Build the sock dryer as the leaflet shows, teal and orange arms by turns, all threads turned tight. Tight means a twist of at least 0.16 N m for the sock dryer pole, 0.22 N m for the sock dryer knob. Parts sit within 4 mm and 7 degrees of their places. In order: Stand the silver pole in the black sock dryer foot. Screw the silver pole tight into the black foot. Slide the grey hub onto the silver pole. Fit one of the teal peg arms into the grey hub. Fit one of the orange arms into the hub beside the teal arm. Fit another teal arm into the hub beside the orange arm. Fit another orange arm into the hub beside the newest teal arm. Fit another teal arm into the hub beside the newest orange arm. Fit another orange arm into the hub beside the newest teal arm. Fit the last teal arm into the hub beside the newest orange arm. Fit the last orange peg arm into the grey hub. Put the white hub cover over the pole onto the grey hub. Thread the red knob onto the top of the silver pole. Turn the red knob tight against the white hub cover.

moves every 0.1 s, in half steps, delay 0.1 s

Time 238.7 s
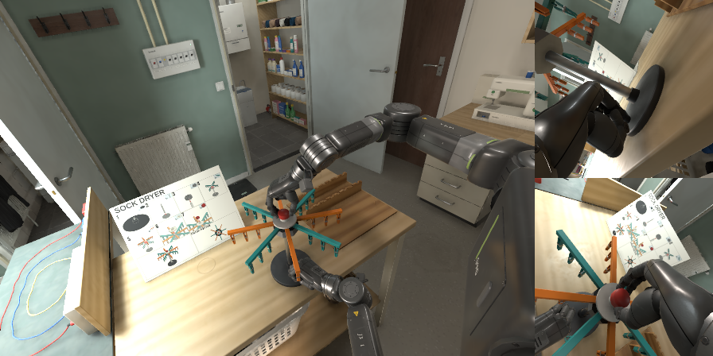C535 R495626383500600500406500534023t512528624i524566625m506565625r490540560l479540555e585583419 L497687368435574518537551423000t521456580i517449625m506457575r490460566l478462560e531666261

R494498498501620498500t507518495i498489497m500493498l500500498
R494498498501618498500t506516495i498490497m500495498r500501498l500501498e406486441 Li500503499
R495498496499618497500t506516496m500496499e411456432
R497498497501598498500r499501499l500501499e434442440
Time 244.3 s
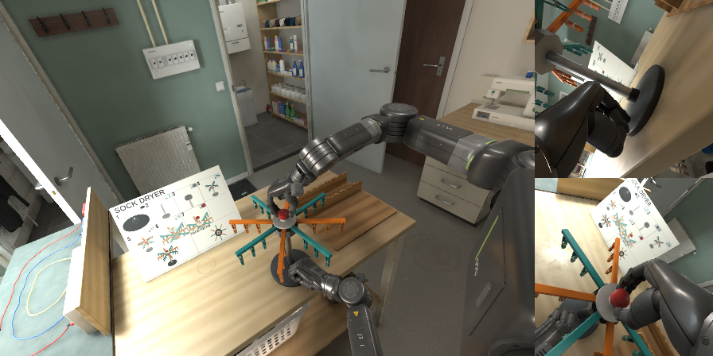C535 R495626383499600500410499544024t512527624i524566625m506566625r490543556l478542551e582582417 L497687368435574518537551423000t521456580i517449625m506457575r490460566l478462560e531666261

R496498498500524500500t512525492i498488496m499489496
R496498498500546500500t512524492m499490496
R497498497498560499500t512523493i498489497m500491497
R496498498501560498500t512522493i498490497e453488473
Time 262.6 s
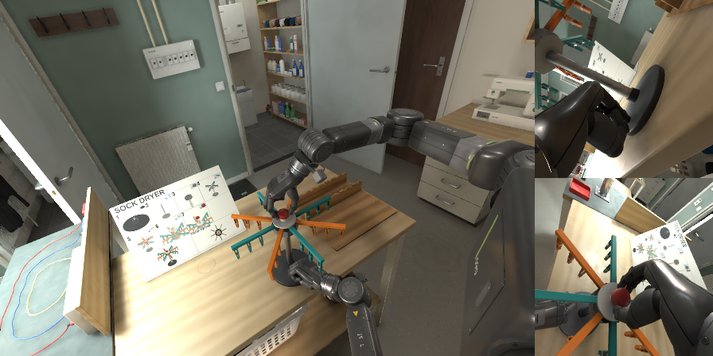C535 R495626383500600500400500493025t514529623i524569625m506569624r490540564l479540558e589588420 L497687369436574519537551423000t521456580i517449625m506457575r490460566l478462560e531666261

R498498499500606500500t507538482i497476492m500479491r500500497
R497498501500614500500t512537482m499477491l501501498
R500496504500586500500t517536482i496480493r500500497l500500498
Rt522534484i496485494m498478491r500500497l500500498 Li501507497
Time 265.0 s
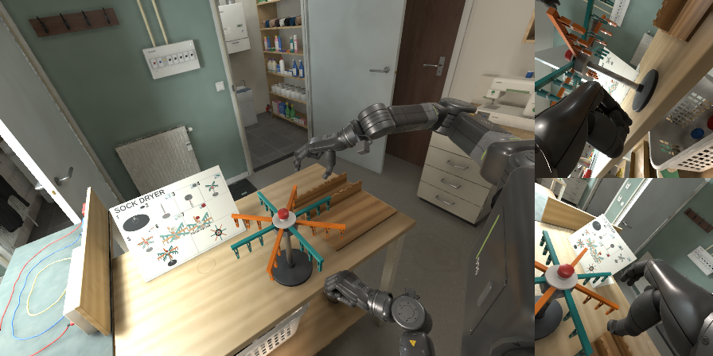C535 R520606404468594511411466530070t515504624i524589625m507590625r490539565l479539559e626587424 L522678348436575518537550422000t521456580i518456623m506457575r490460566l478462560e542668245

hold
hold
hold
R498498499499500502500
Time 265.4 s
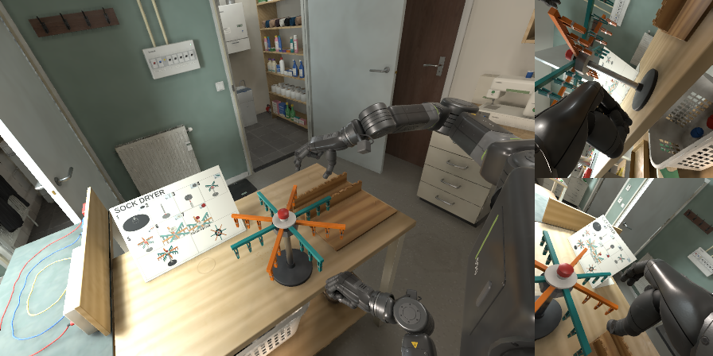C535 R520606405468594511411466530070t515504624i524589625m507590625r490540566l479539559e627587424 L522678347436575517538550422000t521456580i518456623m506457575r490460566l478462560e543668244

hold
R499498497500500500500 L497500501
hold
hold
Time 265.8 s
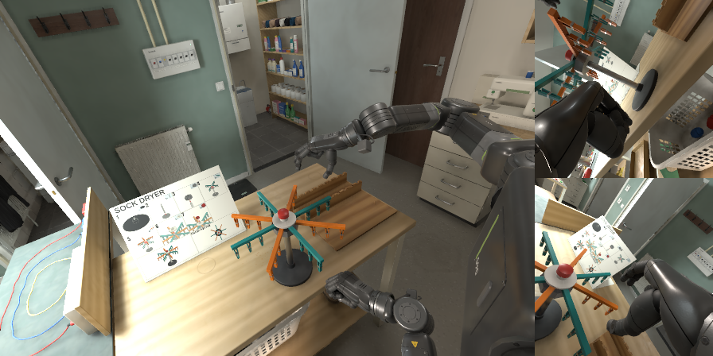C535 R520606405467594511411465530070t515504624i524589625m507590625r490540566l479539559e628587424 L522678348436575517538550422000t521456580i518456623m506457575r490460566l478462560e543668244

R498500499
hold
hold
hold
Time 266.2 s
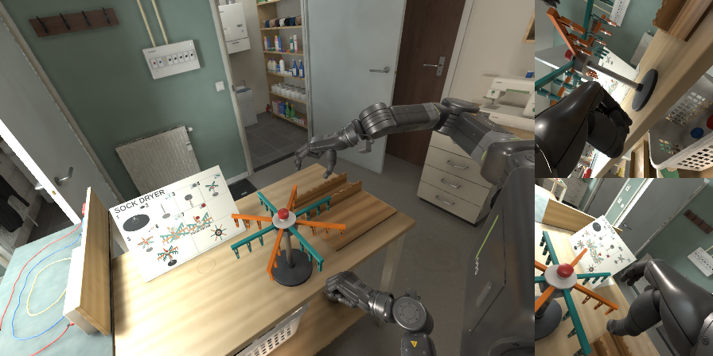C535 R520606405467594511411465530070t515504624i524589625m507590625r490540566l479539559e628587424 L522678348436575517538550422000t521456580i518456623m506457575r490460566l478462560e543668244

hold
hold
hold
hold
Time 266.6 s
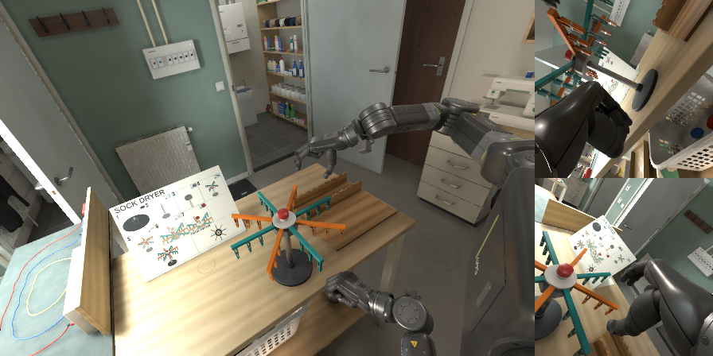C535 R520606405467594511411465530070t515504624i524589625m507590625r490540566l479539559e628587424 L522678348436575517538550422000t521456580i518456623m506457575r490460566l478462560e543668244

done
